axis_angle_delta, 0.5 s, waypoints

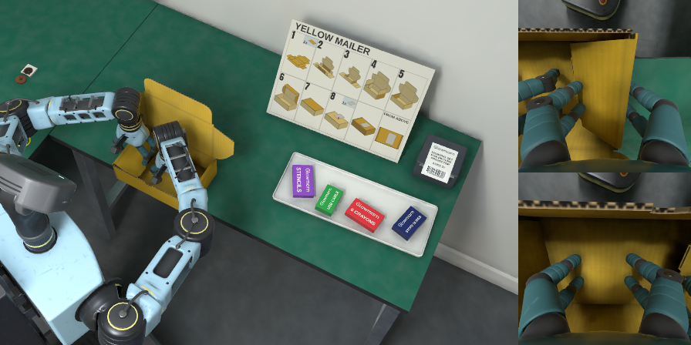R 466 121 17, 0 1 -100, -35 94 1, 60, tips 19 -39 130, 19 37 131, -19 38 131, -19 -39 130. L 433 239 56, 0 -1 -100, -32 95 -1, 55, tips 18 34 131, 19 -37 131, -19 -37 131, -19 34 131. Base. Camera -66 -714 1692, 37 35 -86, 74 -68 4

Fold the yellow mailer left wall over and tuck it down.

right position: 0.0 0.0 -0.7; rotation: -0.95 0.13 0.29 0.4; gripper: 6.7; thumb: 0.0 -0.2 0.0; index: 0.0 0.5 0.1; middle: 0.0 0.2 0.0; ring: 0.0 -0.1 0.1
left position: -0.2 0.9 -2.2; rotation: 0.89 0.43 0.13 0.4; gripper: 3.7; thumb: 0.0 -0.9 -0.1; index: 0.0 1.1 -0.1; middle: 0.0 1.1 -0.1; ring: 0.0 -1.1 -0.1
base: 0.0 0.0 0.0
